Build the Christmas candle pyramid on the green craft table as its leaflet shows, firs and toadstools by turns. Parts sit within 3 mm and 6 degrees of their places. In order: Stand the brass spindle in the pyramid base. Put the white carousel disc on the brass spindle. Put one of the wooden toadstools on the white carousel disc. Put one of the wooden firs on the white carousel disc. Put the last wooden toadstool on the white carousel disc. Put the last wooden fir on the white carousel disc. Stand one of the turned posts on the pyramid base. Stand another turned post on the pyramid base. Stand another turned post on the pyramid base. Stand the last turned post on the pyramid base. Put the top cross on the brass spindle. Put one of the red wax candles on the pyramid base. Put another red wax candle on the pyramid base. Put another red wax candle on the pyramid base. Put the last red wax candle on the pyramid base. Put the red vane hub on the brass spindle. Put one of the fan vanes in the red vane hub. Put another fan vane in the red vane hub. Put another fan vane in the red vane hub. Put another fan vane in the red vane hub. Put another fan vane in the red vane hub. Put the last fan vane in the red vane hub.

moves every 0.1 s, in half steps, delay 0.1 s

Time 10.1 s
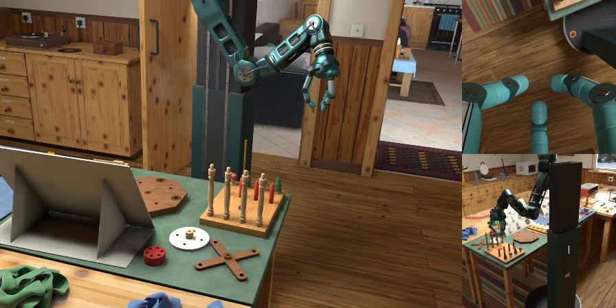C522 R576593602500600500466500594028t500478652i519511652m481511652e520576635

B499499426
B499499422
B500499418
B500499417
R497500497 B500499418
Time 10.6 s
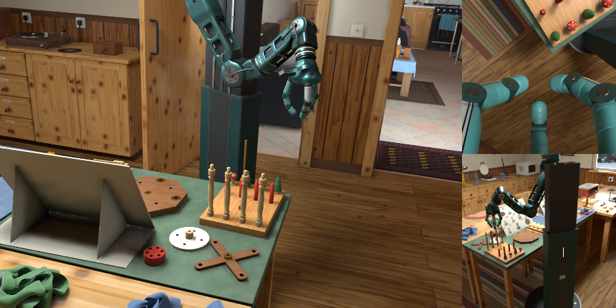C522 R555593580500600500493500600028t500478652i519511652m481511652e510576626

R497498499500502500500 B499499421
R501498502 B499499425
R503500501500500500500 B499499431
R503500501 B500499438
B499499447
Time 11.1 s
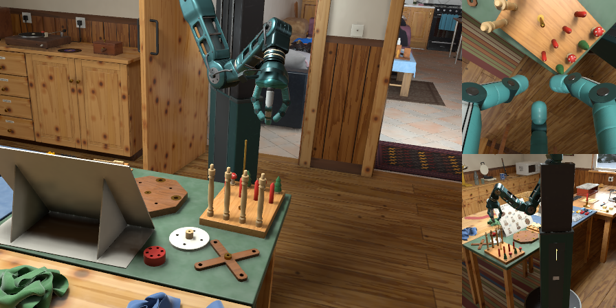C522 R530593565500600500520500598028t500478652i519511652m481511652e499576621

B499499456
B499499466
R503500501 B500499478
R503500501 B500499490
R503500501
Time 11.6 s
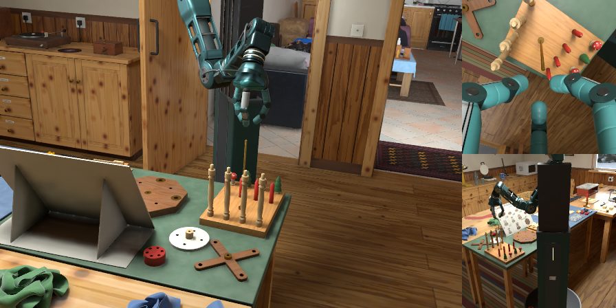C522 R519593561500600500531500595028t500478652i519511652m481511652e494576620

hold
hold
hold
hold
hold
R500502500 B500500500
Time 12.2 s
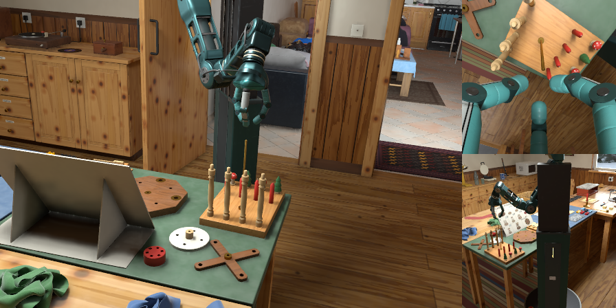C522 R519593561500600500531500595028t500478652i519511652m481511652e494576620

R500514500e500514500
R500532500e500532500
R498544501e500544500
R500544500e500544500
R500536500e502538499
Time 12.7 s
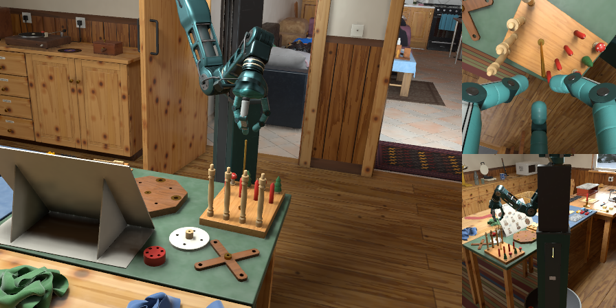C522 R519601561500600500531500595028t500478652i519511652m481511652e494583620

R500520500e502524499
hold
hold
hold
hold
R498514507
